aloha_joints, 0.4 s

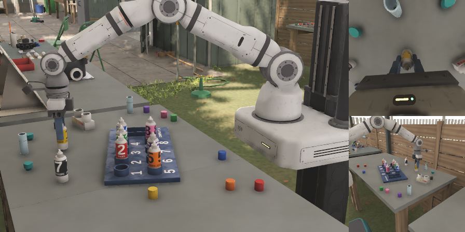R joints 14 56 65 0 59 0, 728 -170 895, 0 1 -100, -26 -97 -1, 31. Torso joints 515. Base. Camera 857 1158 1383, -34 -89 -32, -93 36 -1
[0.251, 0.979, 1.132, 0.008, 1.035, 0.005, 0.28, 0.515, 0.000, 0.000, 0.000]

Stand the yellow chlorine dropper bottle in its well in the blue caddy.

[0.174, 0.825, 1.317, 0.008, 1.005, 0.081, 0.25, 0.515, 0.000, 0.000, 0.000]
